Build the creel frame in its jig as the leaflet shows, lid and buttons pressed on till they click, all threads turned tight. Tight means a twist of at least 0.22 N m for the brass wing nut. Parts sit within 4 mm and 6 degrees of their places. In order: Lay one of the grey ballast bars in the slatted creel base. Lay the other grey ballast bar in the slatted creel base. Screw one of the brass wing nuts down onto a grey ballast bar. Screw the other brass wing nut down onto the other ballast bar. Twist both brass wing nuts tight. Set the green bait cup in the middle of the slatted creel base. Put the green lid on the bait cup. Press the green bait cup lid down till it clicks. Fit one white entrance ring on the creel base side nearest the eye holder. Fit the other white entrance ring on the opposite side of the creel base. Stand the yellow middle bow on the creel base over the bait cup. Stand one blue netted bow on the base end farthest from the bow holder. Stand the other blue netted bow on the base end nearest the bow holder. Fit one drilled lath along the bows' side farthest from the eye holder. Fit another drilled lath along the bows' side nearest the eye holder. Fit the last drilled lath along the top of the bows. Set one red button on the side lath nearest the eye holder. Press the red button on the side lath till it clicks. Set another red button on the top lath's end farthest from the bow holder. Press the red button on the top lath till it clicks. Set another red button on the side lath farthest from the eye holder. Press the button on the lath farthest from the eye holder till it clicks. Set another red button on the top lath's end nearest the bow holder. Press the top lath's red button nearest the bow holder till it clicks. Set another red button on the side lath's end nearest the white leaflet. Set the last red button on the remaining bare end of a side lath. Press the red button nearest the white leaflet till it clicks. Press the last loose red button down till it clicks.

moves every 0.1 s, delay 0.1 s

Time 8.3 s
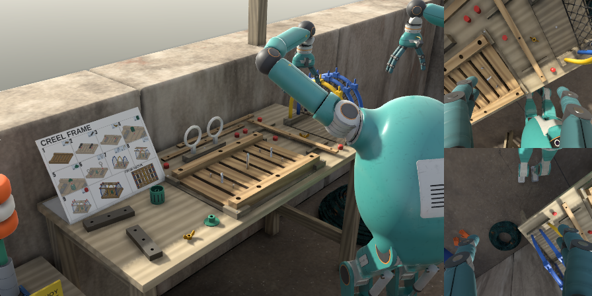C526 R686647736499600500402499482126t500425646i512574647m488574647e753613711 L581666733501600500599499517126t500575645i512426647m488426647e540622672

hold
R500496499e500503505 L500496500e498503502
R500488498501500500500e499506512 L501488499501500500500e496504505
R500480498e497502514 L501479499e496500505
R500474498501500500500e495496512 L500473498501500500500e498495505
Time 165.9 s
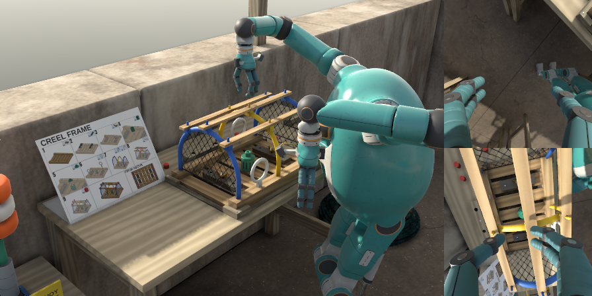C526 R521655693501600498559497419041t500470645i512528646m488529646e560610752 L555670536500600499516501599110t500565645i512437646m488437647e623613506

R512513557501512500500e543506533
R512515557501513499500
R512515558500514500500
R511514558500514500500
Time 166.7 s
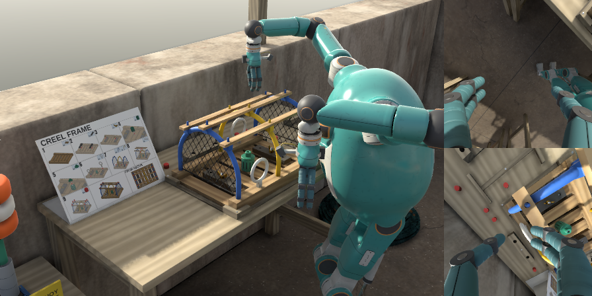C526 R532668744501600498521498402042t500470645i512529646m488529646e597616774 L555670536500600499516501599110t500565645i512437646m488437647e623613506

R511530551501513500500
R510533549501513500500
R509535548501512500500
R510536547500511500500
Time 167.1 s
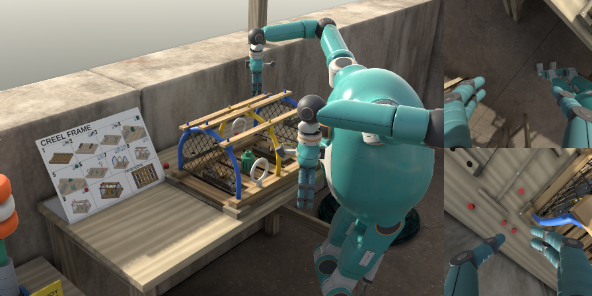C526 R536682766501600499501499400042t500470645i512529646m488529646e609617776 L555670536500600499516501599110t500565645i512437646m488437647e623613506

R510536548500511501500
R510536548501511501500
R510536547501510500500
R510536547501509500500
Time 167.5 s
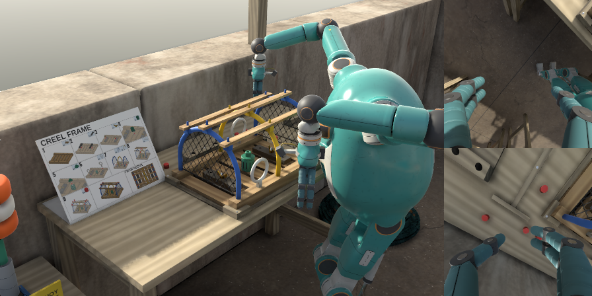C526 R541698788500600499484499401042t500470645i512529646m488529646e611618776 L555670536500600499516501599110t500565645i512437646m488437647e623613506

R509536546501509500500
R509539544501508501500
R509541541501507501500
R506537529e479514500
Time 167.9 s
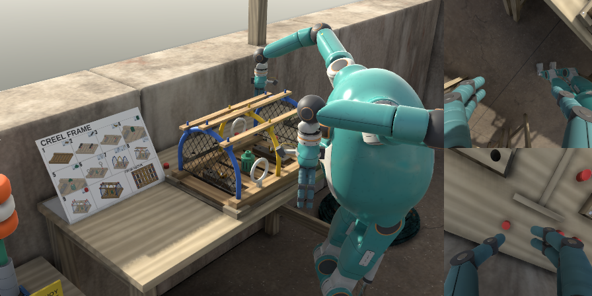C526 R545715808500600499472499404042t500470645i512529646m488529646e606623777 L555670536500600499516501599110t500565645i512437646m488437647e623613506

R503530516500502500500
R500516506
hold
R500500500
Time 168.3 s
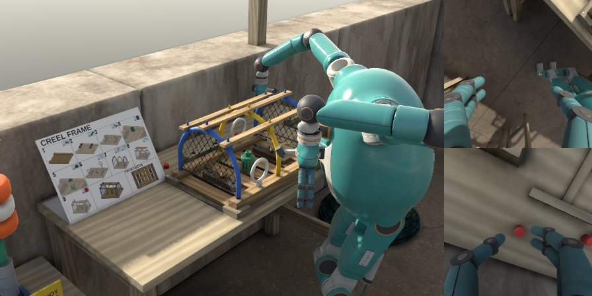C526 R546725814500600499469499405042t500470645i512529646m488529646e598628777 L555670536500600499516501599110t500565645i512437646m488437647e623613506

hold
R500502500t500503500i500496500m500496500
R498511500t500504500m500495500
R497519500501500500500i500496500
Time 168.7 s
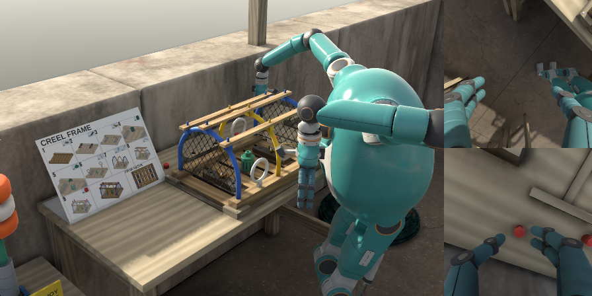C526 R546726814499600499469499405039t500471645i512527646m488527646e598628777 L555670536500600499516501599110t500565645i512437646m488437647e623613506

R498519500t500504500i500496500m500495500
R500513500t500504500i500496500m500495500
R500507500i500496500m500495500
Rt500504500i500496500m500495500
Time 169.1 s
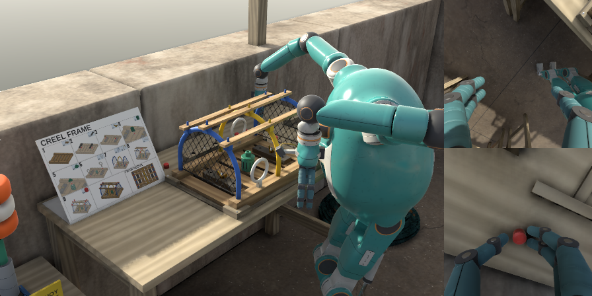C526 R545733814500600500469500405028t500476645i512522646m488521646e595632777 L555670536500600499516501599110t500565645i512437646m488437647e623613506

Ri500496500m500495500
Rt500504500i500496500m500495500
Rt500504500i500496500m500495500
Ri500496500m500495500
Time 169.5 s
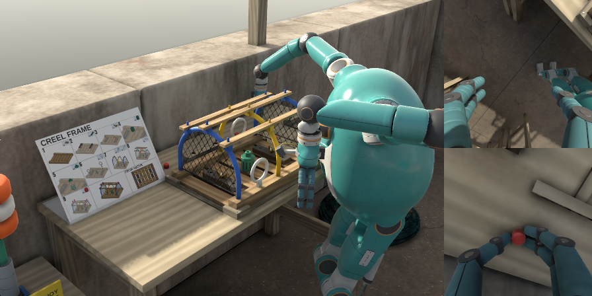C526 R545733814499600500469500405019t500480645i512518646m488516646e594632777 L555670536500600499516501599110t500565645i512437646m488437647e623613506

Rt500501500i500496500m500498500
Rt500498500i500496500m500500499
Ri500495500
Rt500504499i500499499m500496499
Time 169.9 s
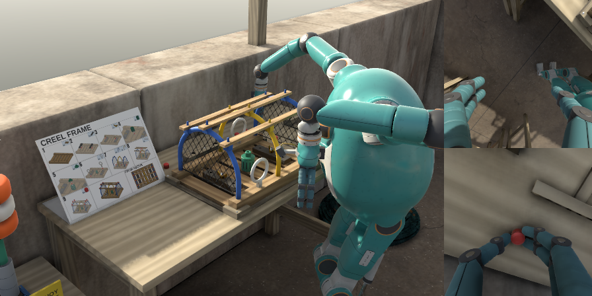C526 R545733814499600500469500405017t500480645i512514647m488514646e594632777 L555670536500600499516501599110t500565645i512437646m488437647e623613506

Rt500511497i500496498m500492498
hold
hold
Rt500509497i500494498m500492497
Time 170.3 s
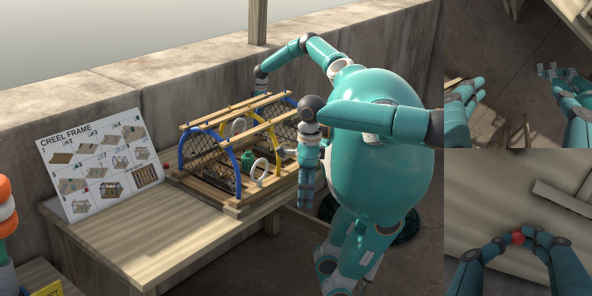C526 R545733814499600500469500405014t500483645i512514646m488513646e594632777 L555670536500600499516501599110t500565645i512437646m488437647e623613506

Rt500510496i500493497m500491496
Rt500511496i500492497m500490496
hold
hold
R500484497t500512495m500489496
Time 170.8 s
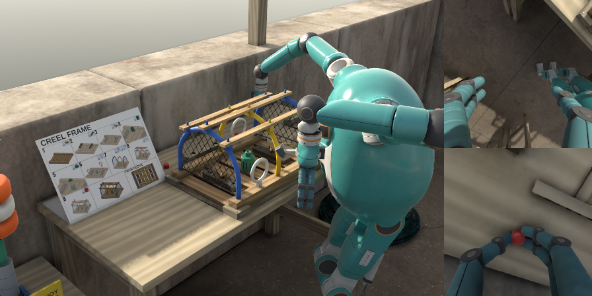C526 R545733814499600500469500405013t500483645i512513646m488513646e594632777 L555670536500600499516501599110t500565645i512437646m488437647e623613506

R500468492i500492497
R499458479
R499455466t500512495i500491497
R499454459t500513495m500488496
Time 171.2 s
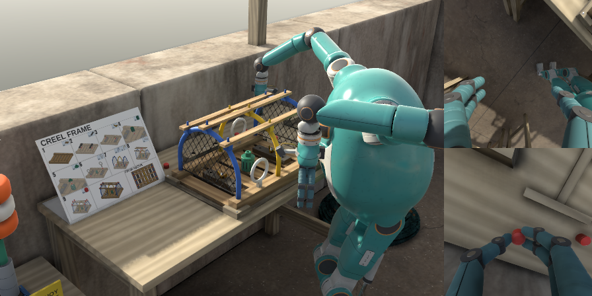C526 R545722810499600500469500405013t500483645i512513646m488513646e601626777 L555670536500600499516501599110t500565645i512437646m488437647e623613506

R499456456t500514494i500490496m500487495
R499457456
R499457456
R499457456
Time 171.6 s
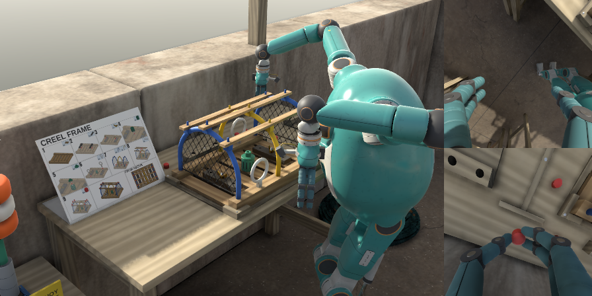C526 R545702791499600501469500405013t500483645i512513646m488513646e614618776 L555670536500600499516501599110t500565645i512437646m488437647e623613506

R499457456
R499457456
R499457455
R499457456
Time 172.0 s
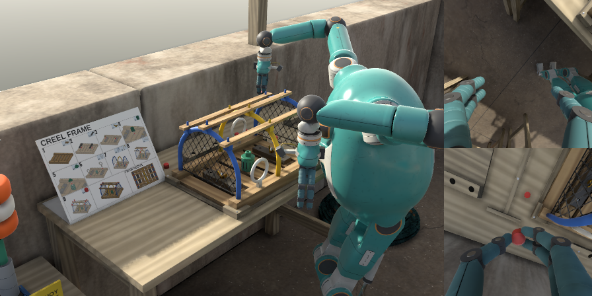C526 R545683771499600501469500405013t500483645i512513646m488513646e619616775 L555670536500600499516501599110t500565645i512437646m488437647e623613506

R499457456
R498458455
R498462455
R499479463
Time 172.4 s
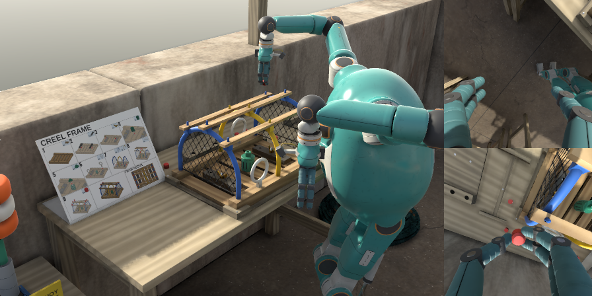C526 R544663752499600500469500405013t500483645i512513646m488513646e615615775 L555670536500600499516501599110t500565645i512437646m488437647e623613506

R500496473m500486494
R500503486
hold
hold
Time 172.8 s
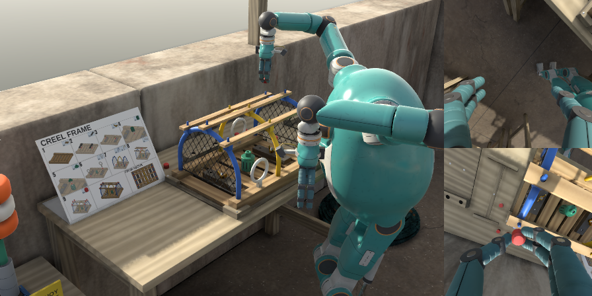C526 R544659740500600500469500405013t500483645i512513646m488513646e608615775 L555670536500600499516501599110t500565645i512437646m488437647e623613506

hold
R501512499497500501500
R502524499495500502500
R502524500496500502500
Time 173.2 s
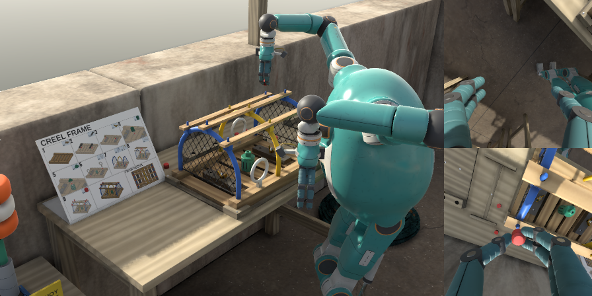C526 R544662739499600497469497405013t500483645i512513646m488513646e610615775 L555670536500600499516501599110t500565645i512437646m488437647e623613506

R500518500
R500515500
R500512500
R500507500
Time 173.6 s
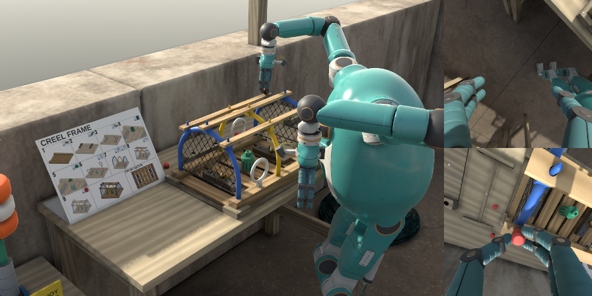C526 R545670739497600495469494405013t500483645i512513646m488513646e613615775 L555670536500600499516501599110t500565645i512437646m488437647e623613506

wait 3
Rt500507498i500495499m500493498
R500502500t500499500i500499500m500499500
Rt500499500i500501500m500501500
Rt500498500i500503500m500503500
R500501500t500497500i500504500m500504500
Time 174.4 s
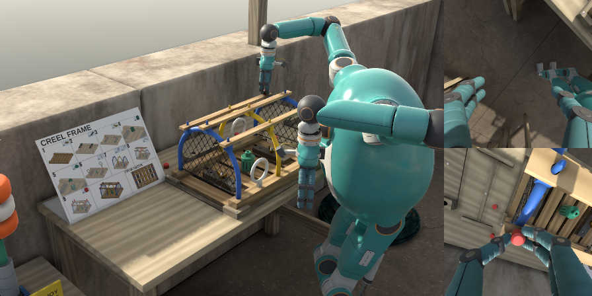C526 R545671739497600495469494405015t500481645i512514646m488513646e613615775 L555671536500600499516501599110t500565645i512437646m488437647e623613506

R500498500t500495500i500507500m500508500
R500491500t500495500i500506500m500507500
R500485499t500498500
R499483495501500500500
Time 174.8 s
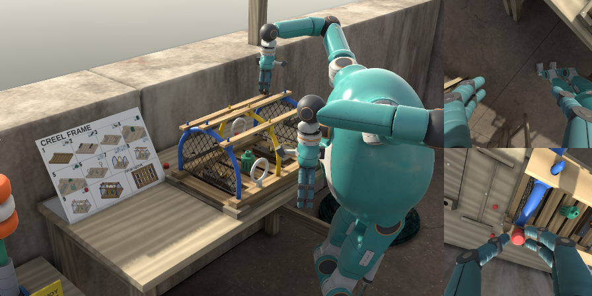C526 R545670739497600495469494405026t500477645i512520646m488520646e613615775 L555670536500600499516501599110t500565645i512437646m488437647e623613506

R497486491502500499500
R495492488503500499500
R495499487503500499500
R497506491502500499500
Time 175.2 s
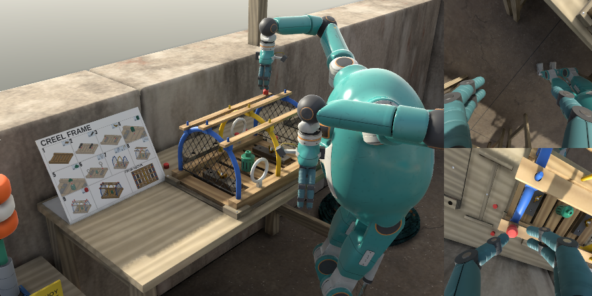C526 R544664736498600497469497405029t500476645i512522646m488522646e608615775 L555670536500600499516501599110t500565645i512437646m488437647e623613506

R499510496
R500512499
R501513500
R501515500t500498501
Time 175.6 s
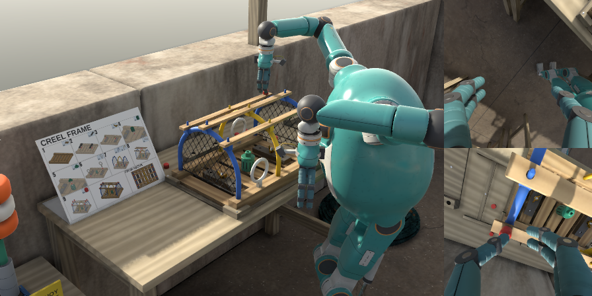C526 R543667733498600500469499405027t500478644i512522646m488522646e605616775 L555670536500600499516501599110t500565645i512437646m488437647e623613506

R501518500t500497503
R501517499t500496504
R501515499t500494505
R501506499t500493505
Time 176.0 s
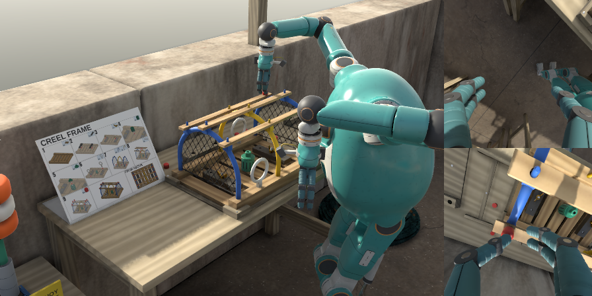C526 R543667734498600502469501405025t500481642i512522646m488522646e605616775 L555671536500600499516501599110t500565645i512437646m488437647e622612506

R501497499t500492506
R501496499t500493505
hold
hold
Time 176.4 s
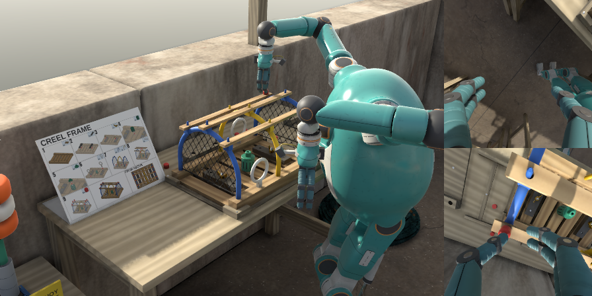C526 R543666733499600500469500405031t500474647i512522646m488522646e604616775 L555671536500600499516501599110t500565645i512437646m488437647e623613506

Rt500499500
Rt500500499
R498497503t500497498i500504500m500504500
R494488509t500494498i500507500m500506500
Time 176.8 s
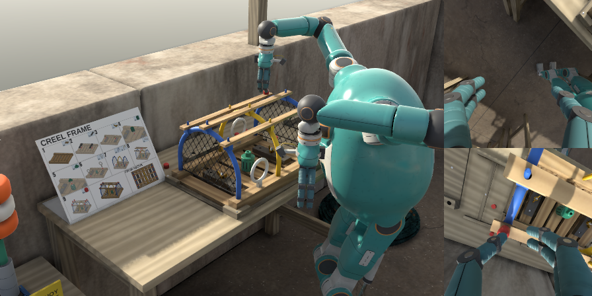C526 R543666733499600499469499405032t500473648i512522646m488522646e605616775 L555670536500600499516501599110t500565645i512437646m488437647e623613506

R487486517t500497498m500506500
R477505530
R471528537
R474544535
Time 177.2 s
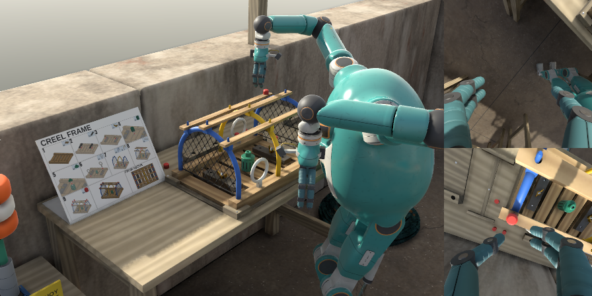C526 R537663741499600499469499405042t500469646i512528646m488528647e603616775 L555670536500600499516501599110t500565645i512437646m488437647e623613506

R479552529
R482556525
R483559523
R483559523
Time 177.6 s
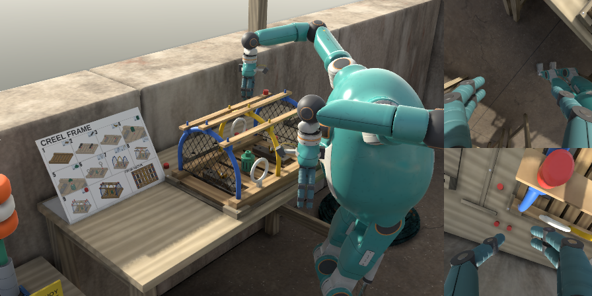C526 R527685754499600499469499405042t500470645i512529646m488529647e599620776 L555670536500600499516501599110t500565645i512437646m488437647e623613506

R483558523e480516499
R484558522e479519498
R485554519e478521497
R491547514
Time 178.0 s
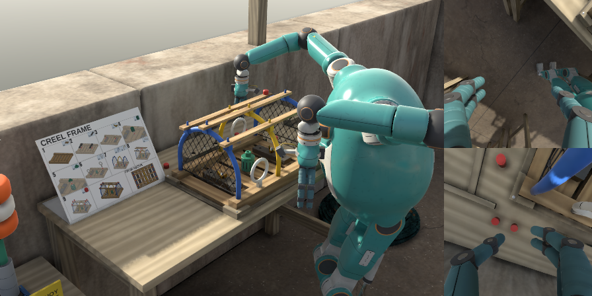C526 R519710765499600499469499405042t500470645i512529646m488529647e590628775 L555670536500600499516501599110t500565645i512437646m488437647e623613506

R495535508
R498518503
hold
hold
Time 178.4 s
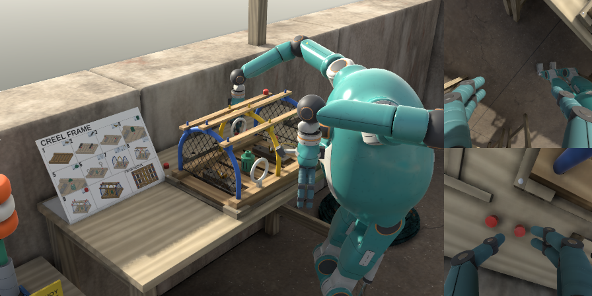C526 R516726769499600499469499405042t500470645i512529646m488529647e584635774 L555670536500600499516501599110t500565645i512437646m488437647e623613506

hold
R499510499t500505500i500496500m500495500
R498520499
R499519500t500505500i500496500m500495500
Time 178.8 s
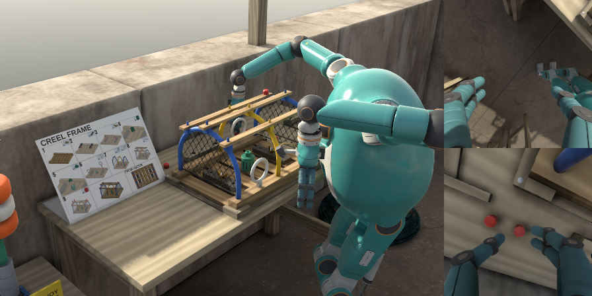C526 R516727769499600499469499405041t500470645i512528646m488528647e584636774 L555670536500600499516501599110t500565645i512437646m488437647e623613506

R500513500t500505500i500496500m500495500
R500506500t500505500i500496500m500495500
R500502500t500505500i500496500m500495500
Rt500505500i500496500m500495500
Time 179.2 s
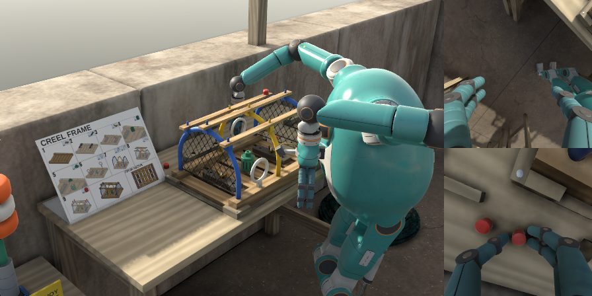C526 R516733768499600499469499405028t500477645i512523646m488522646e582639774 L555670536500600499516501599110t500565645i512437646m488437647e623613506

Rt500505500i500496500m500495500
Rt500505500i500496500m500495500
Rt500505500i500496500m500495500
Rt500499500i500496501m500500499
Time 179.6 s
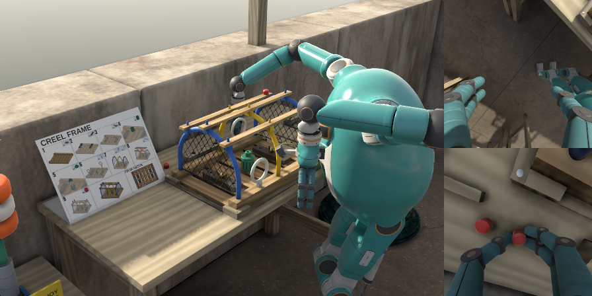C526 R516733769499600499469499405018t500483646i512518646m488517647e582639774 L555670536500600499516501599110t500565645i512437646m488437647e623613506

Rt500499500i500496501
Ri500495500m500500499
Rt500501499i500499499
Rt500507497i500496498m500496499
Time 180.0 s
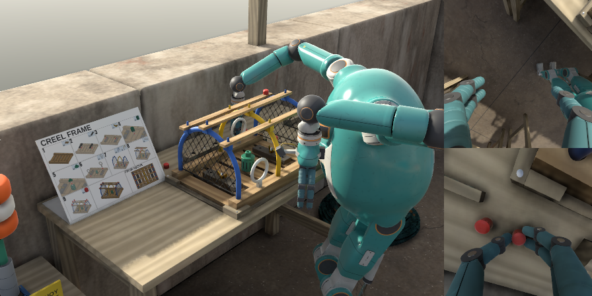C526 R516733768499600499469499405017t500482646i512515647m488517646e582639774 L555670536500600499516501599110t500565645i512437646m488437647e623613506

Rt500512496i500493497m500493498
Rt500512496i500491497m500492498
hold
Rm500491497
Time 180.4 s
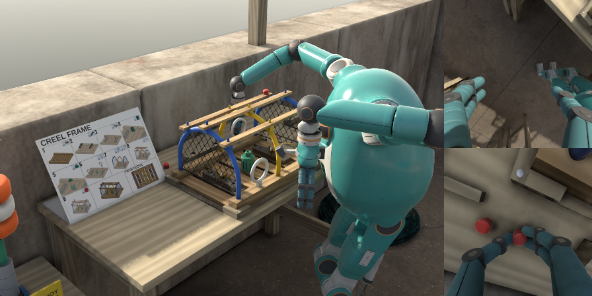C526 R516733769499600499469499405014t500485645i512514646m488516646e582639774 L555670536500600499516501599110t500565645i512437646m488437647e623613506

hold
hold
R499485497
R498468493
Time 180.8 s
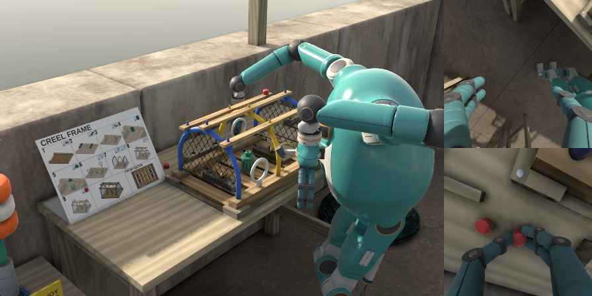C526 R516733769499600499469499405013t500485645i512514646m488516646e582639774 L555670536500600499516501599110t500565645i512437646m488437647e623613506

R495458481
R492455468
R490454460
R490456458m500491497e489486493
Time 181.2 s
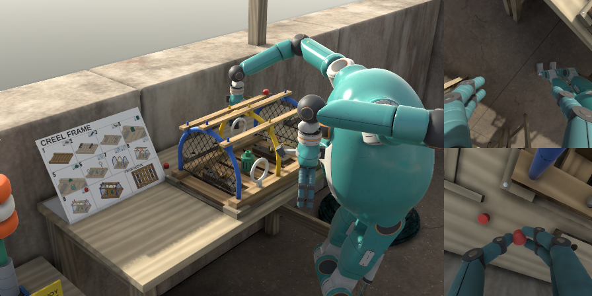C526 R514716760498600499469499405013t500485645i512514646m488516646e584633774 L555670536500600499516501599110t500565645i512437646m488437647e623613506

R489457458t500512495i500490496m500490496
R489456458t500510496i500491497m500491497
R490457457
R490457457i500492497m500492497
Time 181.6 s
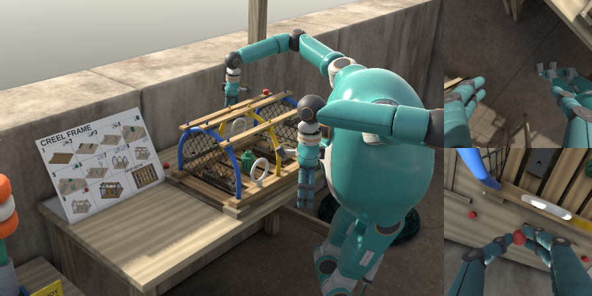C526 R509697742499600499469499405013t500485645i512514646m488516646e578627770 L555670536500600499516501599110t500565645i512437646m488437647e623613506

R489457457
R489457457
R489459456e473486477
R488462453e472484473
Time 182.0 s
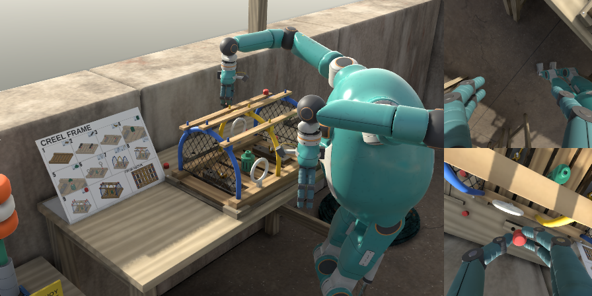C526 R505678723499600499469499405013t500485645i512514646m488516646e568623764 L555670536500600499516501599110t500565645i512437646m488437647e623613506

R487467450
R487472447
R487477445
R486480443
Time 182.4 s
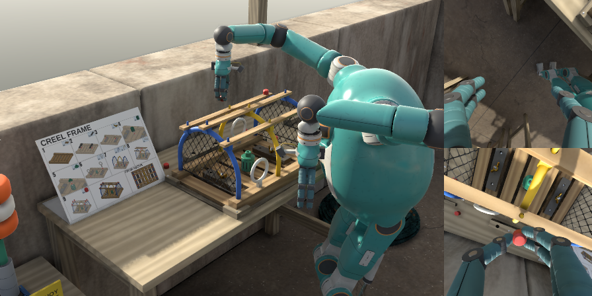C526 R500663701499600499469499405013t500485645i512514646m488516646e555618750 L555670536500600499516501599110t500565645i512437646m488437647e623613506

R486481442e475488452
R486482443501500501500e479487449
R486481443e482488446
R486483443m500491496e484491443
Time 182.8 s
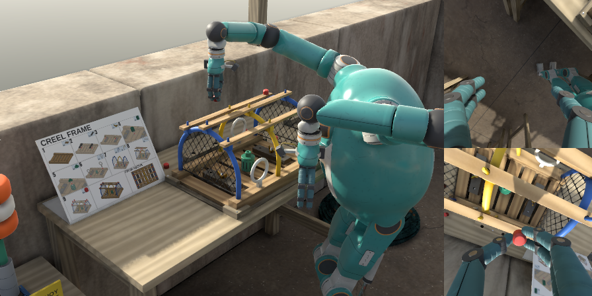C526 R494654676499600499469499405013t500485645i512514646m488516646e544613729 L555670536500600499516501599110t500565645i512437646m488437647e623612506

R486483443t500509497m500491497e489492439
R487488445e494495437
R490500456t500511496i500491497m500490497e497500451
R493513472t500513495i500490496m500489496
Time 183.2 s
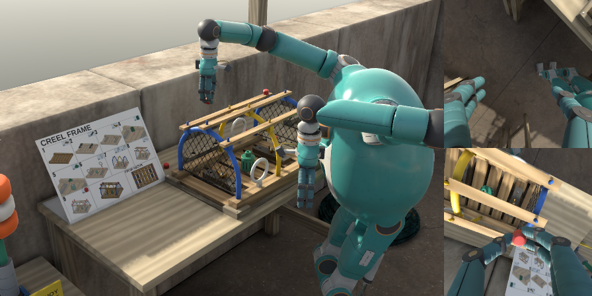C526 R488647651499600500469499405013t500484645i512514646m488515646e539609702 L555670536500600499516501599110t500565645i512437646m488437647e623613506

R496512487t500511496i500491497m500491497
Rt500510496i500492497m500492497
hold
hold
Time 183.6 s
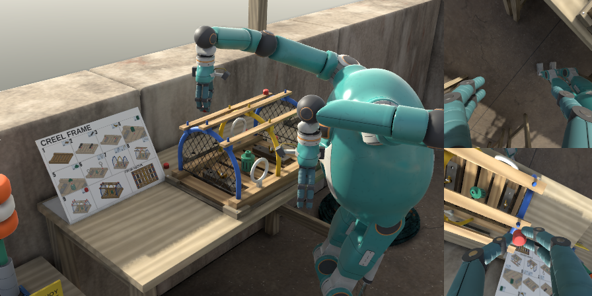C526 R486651643499600500469499405013t500484645i512514646m488515646e538611694 L555670536500600499516501599110t500565645i512437646m488437647e623613506

R501513501497500499500
R502524501495500498500
R502524502497500498500
R501517501
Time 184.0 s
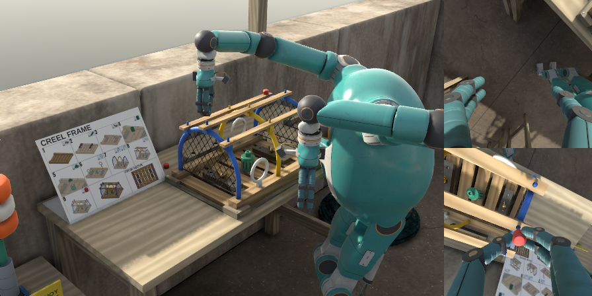C526 R486656643500600496469496405013t500484645i512514646m488515646e536615698 L555671536500600499516501599110t500565645i512437646m488437647e623613506

R501514499
R500512499
R500507500
hold
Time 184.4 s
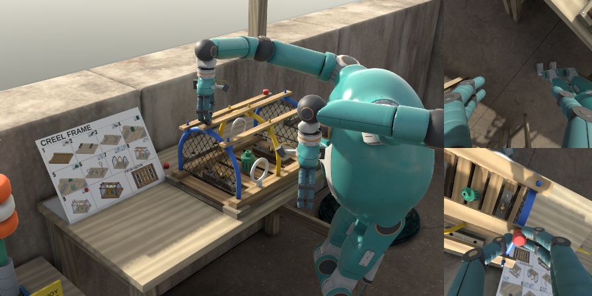C526 R487662643501600495469496405013t500484645i512514646m488515646e535618700 L555670536500600499516501599110t500565645i512437646m488437647e623613506

R500502500t500511496i500491497m500490497
Rt500513495i500490496m500489496
Rt500510496i500492497m500491497
Rt500503499i500497499m500497499
R500502500t500499500i500501500m500501500
Rt500498500i500502500m500502500
Rt500497500i500503500m500503500
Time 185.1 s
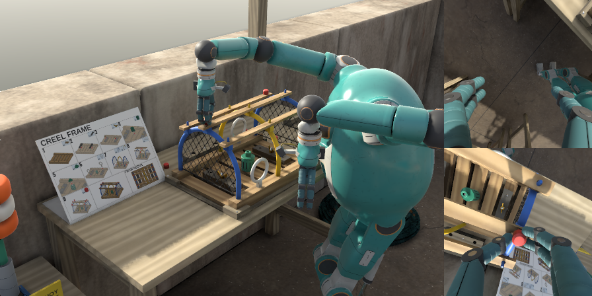C526 R487663643501600495469496405016t500483645i512515646m488516646e535618700 L555671536500600499516501599110t500565645i512437646m488437647e623613506

R500500500t500496500i500504500m500504500
R500497500t500494500i500507500m500506500
R500491500m500504500
R500485499
